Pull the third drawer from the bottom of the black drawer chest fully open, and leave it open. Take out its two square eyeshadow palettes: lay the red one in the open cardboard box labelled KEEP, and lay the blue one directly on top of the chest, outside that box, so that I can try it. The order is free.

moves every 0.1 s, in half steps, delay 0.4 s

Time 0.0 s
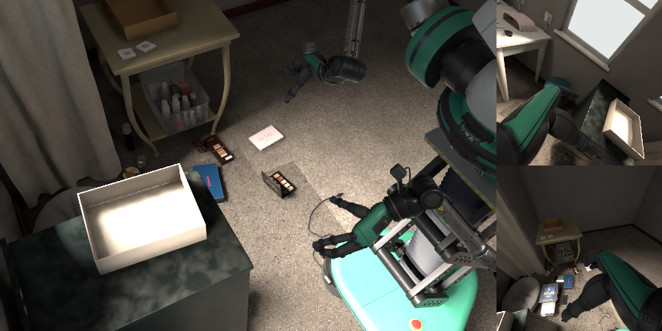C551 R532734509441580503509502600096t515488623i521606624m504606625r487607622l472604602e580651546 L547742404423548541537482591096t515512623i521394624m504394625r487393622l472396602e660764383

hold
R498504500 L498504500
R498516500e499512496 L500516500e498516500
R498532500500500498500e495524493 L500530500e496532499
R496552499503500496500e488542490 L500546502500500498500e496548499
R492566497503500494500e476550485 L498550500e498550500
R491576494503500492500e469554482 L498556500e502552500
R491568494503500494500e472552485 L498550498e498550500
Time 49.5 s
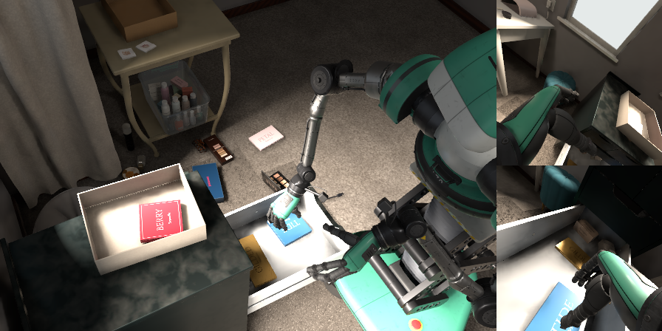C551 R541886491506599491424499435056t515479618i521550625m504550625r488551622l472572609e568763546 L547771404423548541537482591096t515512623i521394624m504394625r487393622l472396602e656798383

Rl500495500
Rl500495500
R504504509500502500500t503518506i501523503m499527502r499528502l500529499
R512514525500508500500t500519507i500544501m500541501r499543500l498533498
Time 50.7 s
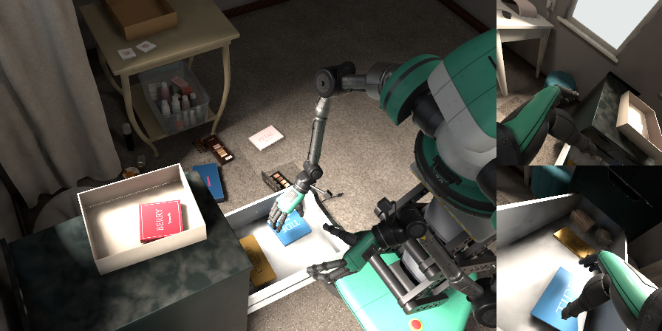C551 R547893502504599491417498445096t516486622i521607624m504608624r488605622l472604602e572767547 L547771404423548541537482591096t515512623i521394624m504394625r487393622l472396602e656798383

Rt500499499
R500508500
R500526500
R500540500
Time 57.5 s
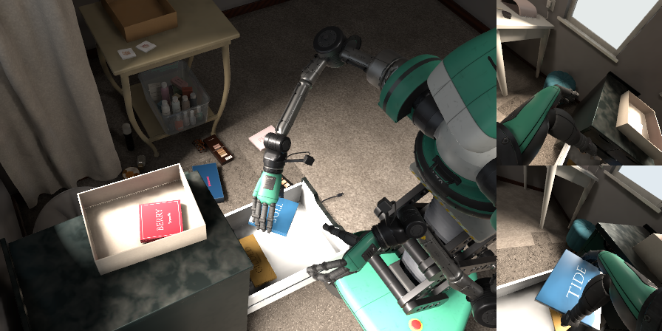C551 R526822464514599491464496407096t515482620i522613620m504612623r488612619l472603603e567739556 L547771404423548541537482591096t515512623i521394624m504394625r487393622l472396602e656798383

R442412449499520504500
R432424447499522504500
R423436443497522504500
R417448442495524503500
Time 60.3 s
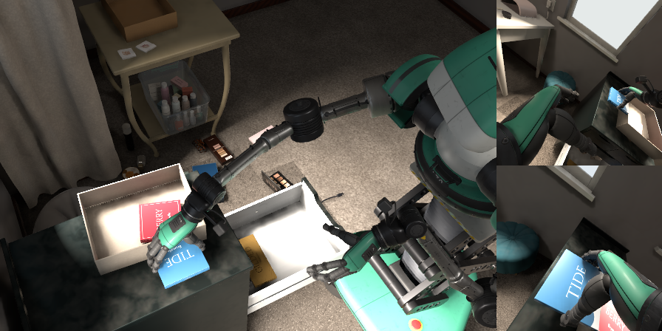C551 R462798409502599490412498453096t516482620i521612620m504612623r487611619l472603603e542748485 L547771404423548541537482591096t515512623i521394624m504394625r487393622l472396602e656798383

R502524500
R500512500
R500504500
hold
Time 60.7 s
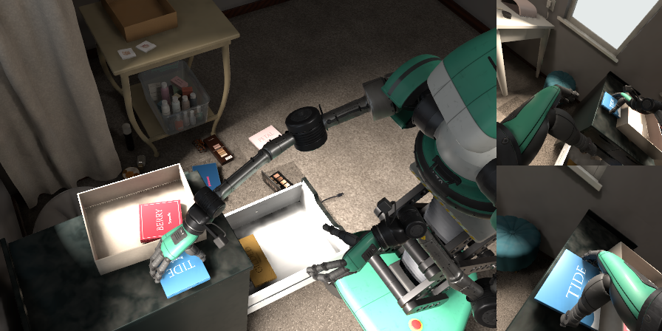C551 R461810409502599490412497453096t516482620i521612620m504612623r487611619l472603603e544752482 L547771404423548541537482591096t515512623i521394624m504394625r487393622l472396602e656798383

hold
R500502500500500498500t497509502i500490503m500493502r500494502
Rt500501500i500499500m500499500r500499500
Rt500499499i500501499m500501499r500501499l500501499
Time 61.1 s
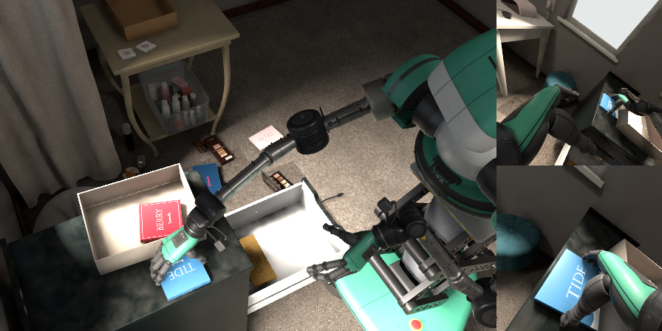C551 R461812409502599490412497453096t516482620i521612620m504611623r487611619l472603603e544752482 L547771404423548541537482591096t515512623i521394624m504394625r487393622l472396602e656798383

Rt500499499i500501499m500501499r500502499l500502499
Rt499498499i500502499m500502499r500502499l500503498
Rt499498499i500502499m500503499r500503498l500503498
Rt499493495i500508494m500509493r500508494l500510492
Rt502490493i500509493m500509491l500512491
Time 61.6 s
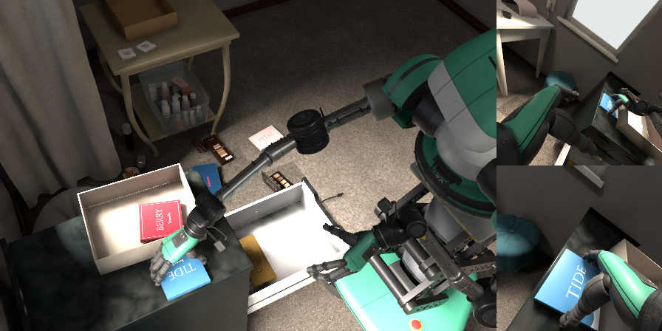C551 R461812409502599490412497453096t516480619i521614619m504613622r487613619l472603603e544752482 L547771404423548541537482591096t515512623i521394624m504394625r487393622l472396602e656798383

Rt499493495i500506495m500509492r500508494l499514488
Rt499497497m500504497
R502488500m500501500l499504496
R500468500l499503497e491484515
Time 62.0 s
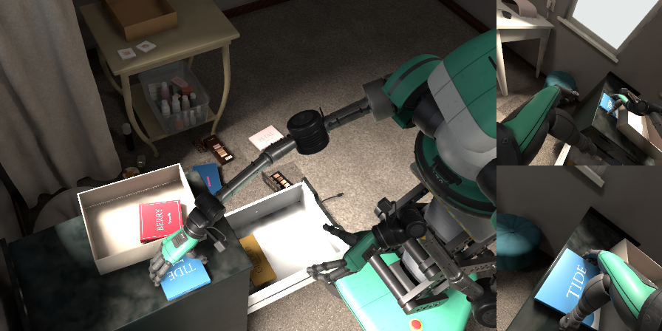C551 R462813409502599490412497453096t516475616i521619615m504619618r487619614l472609599e545752481 L547771404423548541537482591096t515512623i521394624m504394625r487393622l472396602e656798383

R500442502l499503497
R500418500
R506402503
R513396508
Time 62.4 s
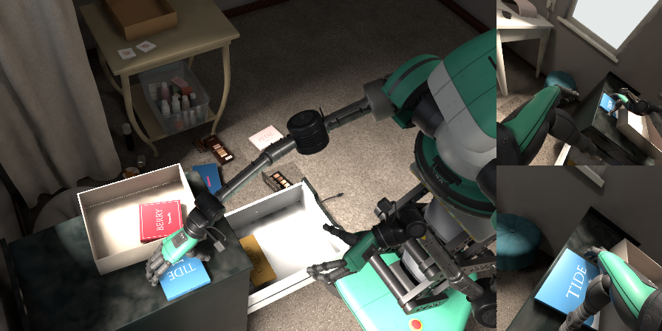C551 R462811409503599490412498453096t515470612i521623612m504625613r487625610l472617592e544751483 L547771404423548541537482591096t515512623i521394624m504394625r487393622l472396602e656798383

R527400517
R550414529
R564426538e495486584
R570436541e499484581
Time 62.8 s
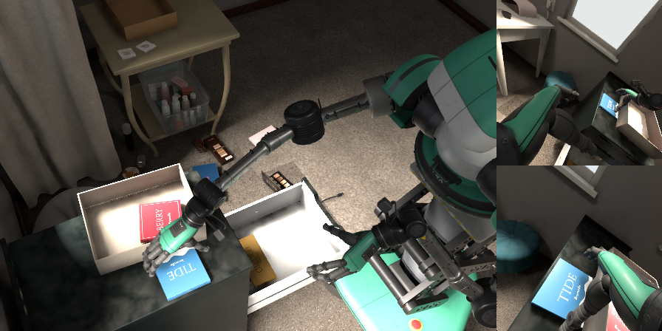C551 R462794409502599490412497453096t515470612i521623612m504624613r487625610l471620590e541745489 L547771404423548541537482591096t515512623i521394624m504394625r487393622l472396602e656798383

R563444536
R548460527
R529476518
R513490508
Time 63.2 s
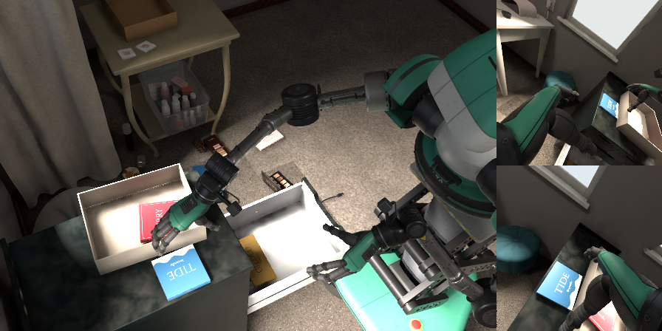C551 R472777416502599490412497453096t515470612i521623612m504624613r487625610l471620590e540742505 L547771404423548541537482591096t515512623i521394624m504394625r487393622l472396602e656798383

hold
R500500500
hold
hold
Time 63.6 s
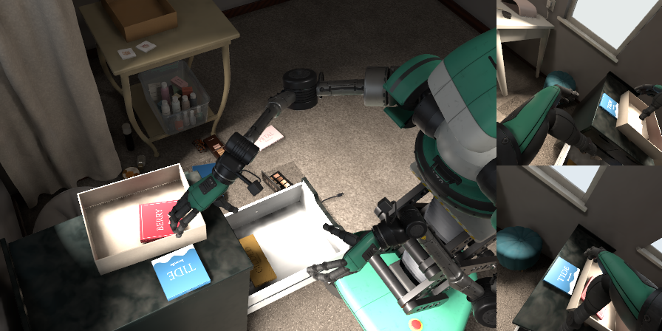C551 R481770421502599490412497453096t515470612i521623612m504624613r487625610l471620590e540741511 L547771404423548541537482591096t515512623i521394624m504394625r487393622l472396602e656798383

hold
hold
hold
hold
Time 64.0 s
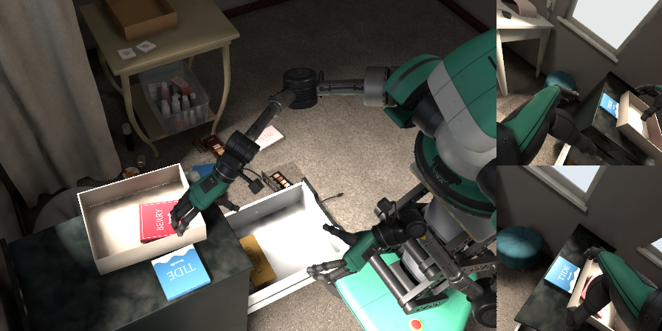C551 R481769421503599490412498453096t515470612i521623612m504624613r487625610l471620590e540741511 L547771404423548541537482591096t515512623i521394624m504394625r487393622l472396602e656798383

hold
hold
hold
hold
